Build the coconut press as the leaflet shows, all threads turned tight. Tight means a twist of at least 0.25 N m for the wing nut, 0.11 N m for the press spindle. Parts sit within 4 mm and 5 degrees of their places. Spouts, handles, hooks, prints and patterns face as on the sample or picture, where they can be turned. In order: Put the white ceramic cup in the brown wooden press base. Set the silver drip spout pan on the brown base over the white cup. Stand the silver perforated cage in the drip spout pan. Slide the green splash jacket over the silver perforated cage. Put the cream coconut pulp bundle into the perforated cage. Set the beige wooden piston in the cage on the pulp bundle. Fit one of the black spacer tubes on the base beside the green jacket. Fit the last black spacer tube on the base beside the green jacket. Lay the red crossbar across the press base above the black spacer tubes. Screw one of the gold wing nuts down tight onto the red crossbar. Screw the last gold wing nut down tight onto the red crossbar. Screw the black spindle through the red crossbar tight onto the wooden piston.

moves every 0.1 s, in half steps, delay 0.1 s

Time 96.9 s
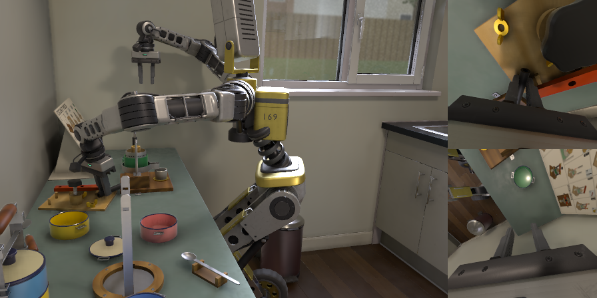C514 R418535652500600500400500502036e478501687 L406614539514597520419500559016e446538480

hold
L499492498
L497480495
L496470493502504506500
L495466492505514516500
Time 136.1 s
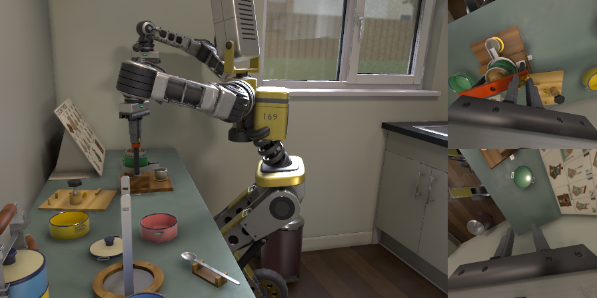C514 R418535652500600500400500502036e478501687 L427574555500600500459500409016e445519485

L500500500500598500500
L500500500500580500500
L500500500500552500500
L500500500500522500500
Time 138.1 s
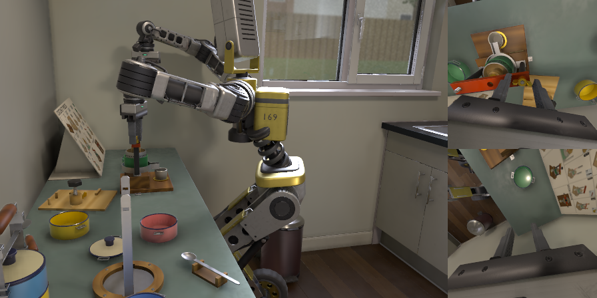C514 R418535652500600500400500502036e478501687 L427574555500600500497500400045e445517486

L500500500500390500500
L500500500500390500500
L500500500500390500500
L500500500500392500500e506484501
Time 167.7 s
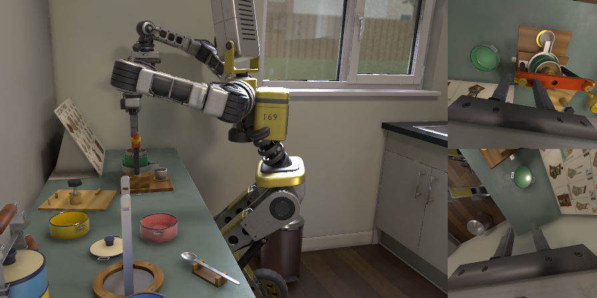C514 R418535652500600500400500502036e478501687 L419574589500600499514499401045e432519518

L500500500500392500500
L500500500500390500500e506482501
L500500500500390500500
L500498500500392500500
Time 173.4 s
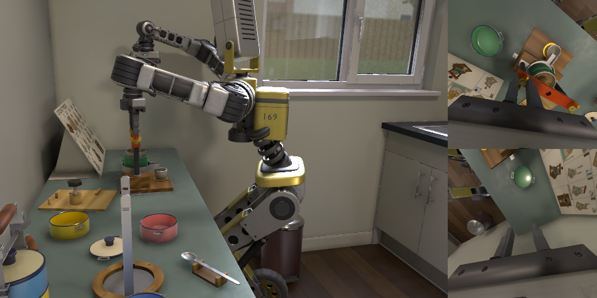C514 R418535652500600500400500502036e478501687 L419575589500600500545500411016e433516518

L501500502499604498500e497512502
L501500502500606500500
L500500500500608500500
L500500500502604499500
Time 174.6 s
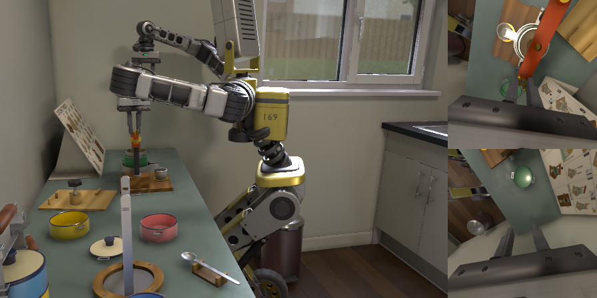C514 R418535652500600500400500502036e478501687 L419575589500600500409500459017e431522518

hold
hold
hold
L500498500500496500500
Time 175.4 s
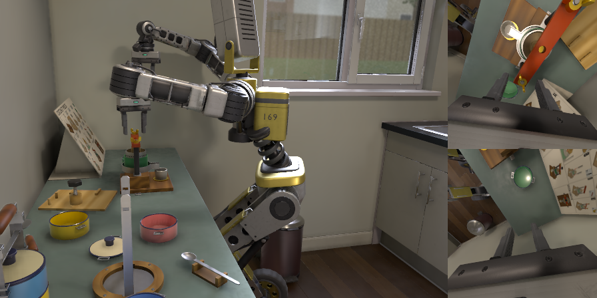C514 R418535652500600500400500502036e478501687 L419575589500600500418500443057e431522518

L501500502500412500500
L500498500500430500500
L500486500500460500500
L499470498500486500500
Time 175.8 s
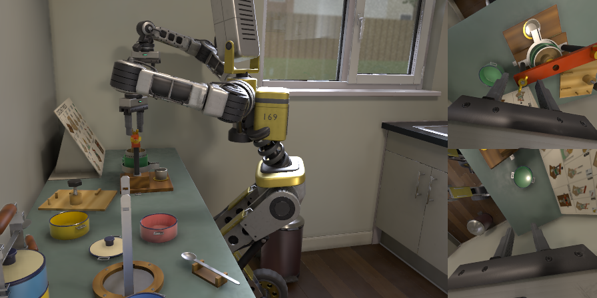C514 R418535652500600500400500502036e478501687 L419575589500600500468500405057e432519518

L500458496500492500500
L494456487500488500500
L486466471500480500500
L479480452500474500500
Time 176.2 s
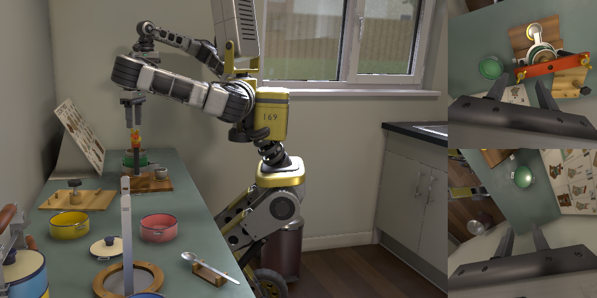C514 R418535652500600500400500502036e478501687 L418567587500600500478500402057e433515517

L472498437500470500500
L470508429500466500500
L469516428499462498500
L469520428499462498500e516508450
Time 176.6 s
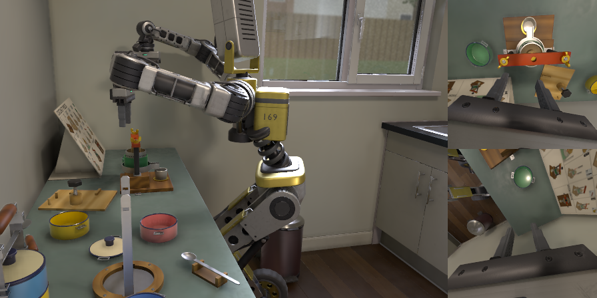C514 R418535652500600500400500502036e478501687 L413565575500600500501500400057e435516506

L469524428500464500500e518508451
L469524428498464501500
L469524428498462501500
L468524430500462500500
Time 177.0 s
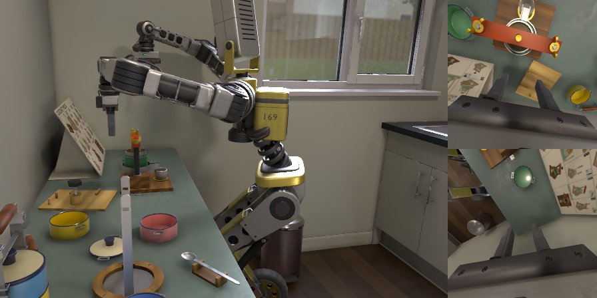C514 R418535652500600500400500502036e478501687 L407569561500600500526500403057e439518495

L470526429500464500500
L469526428500464500500
L468526430500464500500
L468528430498464501500
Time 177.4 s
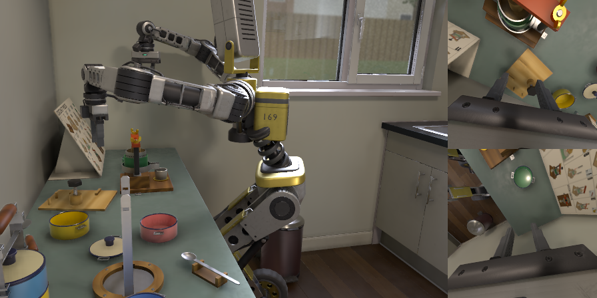C514 R418535652500600500400500502036e478501687 L399575543501600500555500416057e443522487

L471532431498462501500
L472534433500462500500
L474540441500466500500e511512484
L477544453500470500500
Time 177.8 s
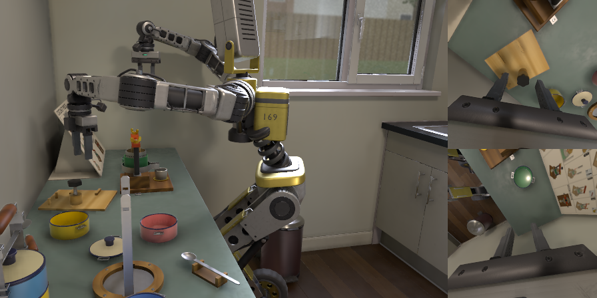C514 R418535652500600500400500502036e478501687 L392582528501600500576499435057e446526481

L486540471498476501500
L493534485498486501500
L498520497501494502500
L500510500
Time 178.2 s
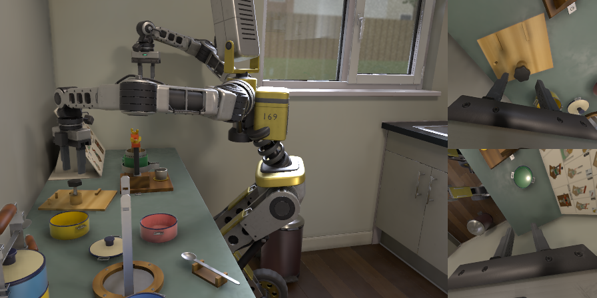C514 R418535652500600500400500502036e478501687 L388591521500600499586499450057e447529480

hold
hold
hold
L500516500
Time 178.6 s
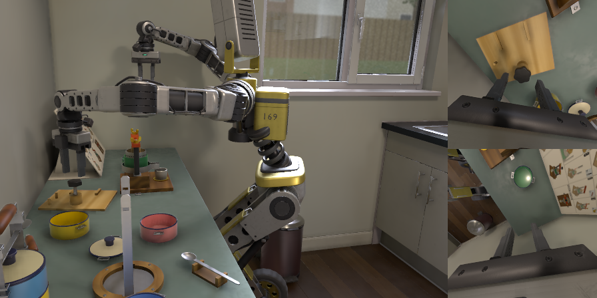C514 R418535652500600500400500502036e478501687 L388592521500600500587500451057e447530480

L500532500
L500538500
L500536500
L500526500
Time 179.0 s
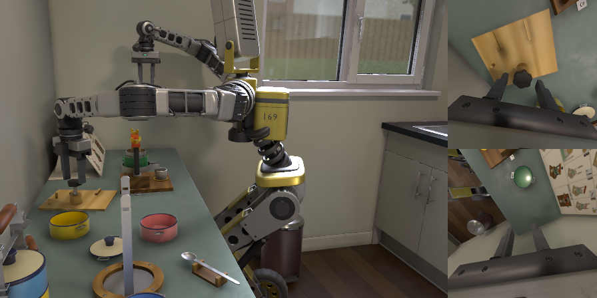C514 R418535652500600500400500502036e478501687 L388598521500600500587500450057e446532480

L500512500
L500502500
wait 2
L500500500500500500470
hold
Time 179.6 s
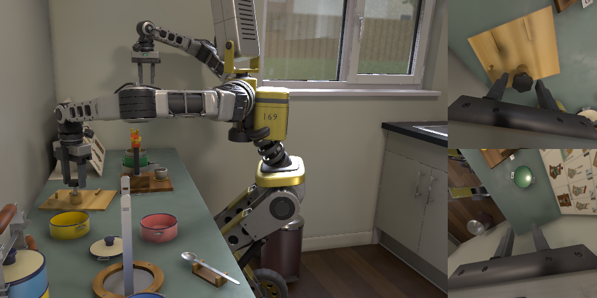C514 R418535652500600500400500502036e478501687 L388601521500600500587500450057e446533480

hold
hold
L500494500
L500480500
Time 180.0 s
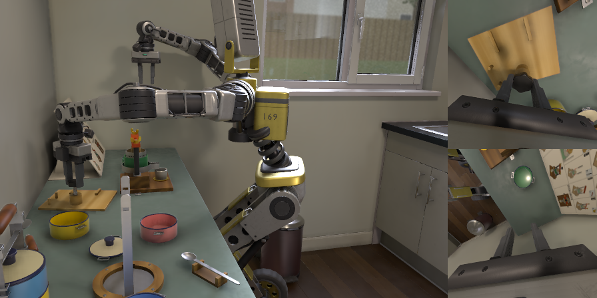C514 R418535652500600500400500502036e478501687 L388601521500600500587500450036e446533480

L500458500
L500438500
L503428505500492500500
L509428514499480498500e504468502
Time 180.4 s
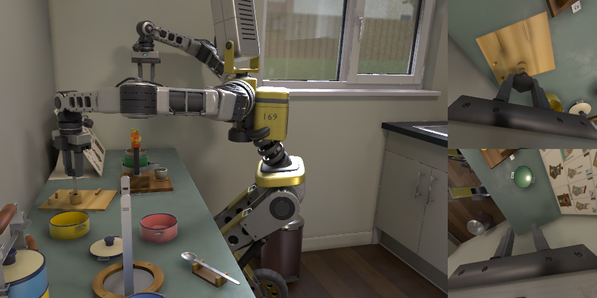C514 R418535652500600500400500502036e478501687 L388591521500600500587500451036e447530480

L517434523499470498500e502466506
L524440534500466500500
L529444543500464500500
L531446549500464500500
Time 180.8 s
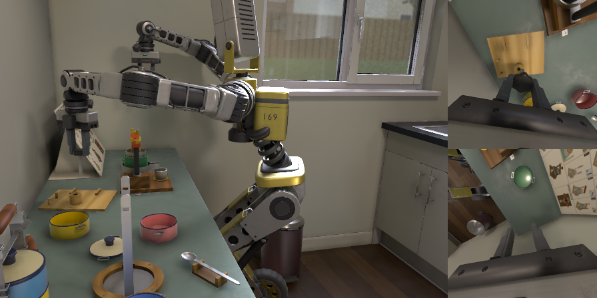C514 R418535652500600500400500502036e478501687 L393577527500600500596500472036e448524480

L533452552500464500500
L536454553500464500500
L537456555500464500500
L538456556500464500500
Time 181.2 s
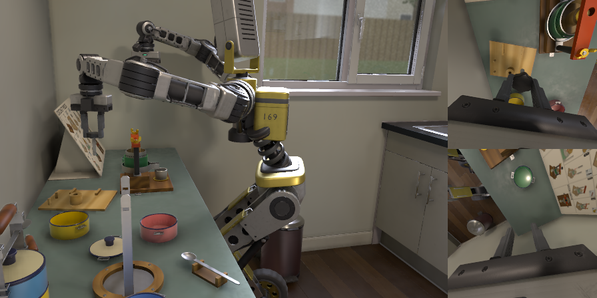C514 R418535652500600500400500502036e478501687 L400566538500600500600500499036e447518483

L537458555500464500500
L537458555501464497500e495466527
L538458556502464499500e496462531
L536460558500464500500
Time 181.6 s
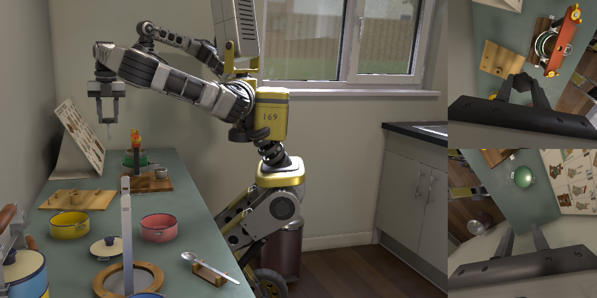C514 R418535652500600500400500502036e478501687 L409557551500600500597500526036e445512489

L539464558500464500500
L540468560500464500500
L538478556500466500500
L532494551500470500500
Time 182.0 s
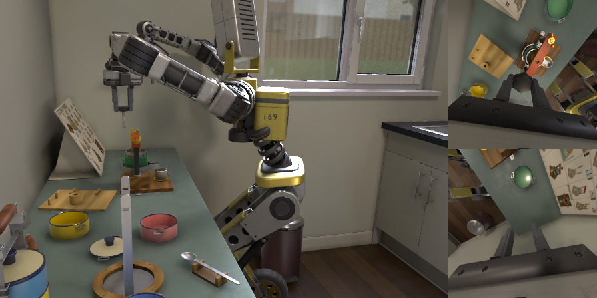C514 R418535652500600500400500502036e478501687 L416550562500600499588500548036e444505496

L526512541502474499500
L521530529502476499500
L513538518500480500500
L505536508500484500500
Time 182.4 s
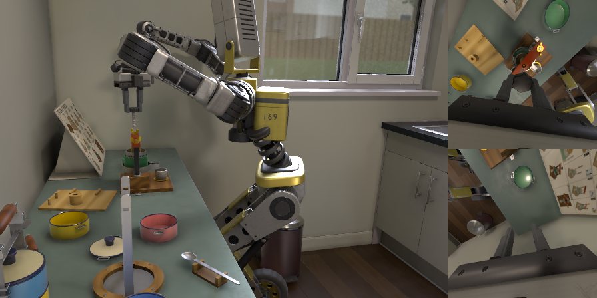C514 R418535652500600500400500502036e478501687 L423553571500600500575500567036e443502502

L501526502500490500500e498502501
L500514500
L500504500
hold
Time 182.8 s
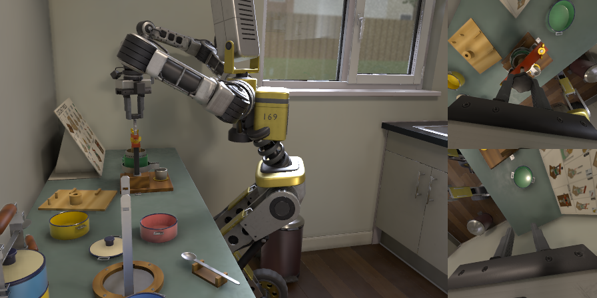C514 R418535652500600500400500502036e478501687 L423558572500600500570500571036e442503503

hold
hold
L498506501
L498514501
L500520500
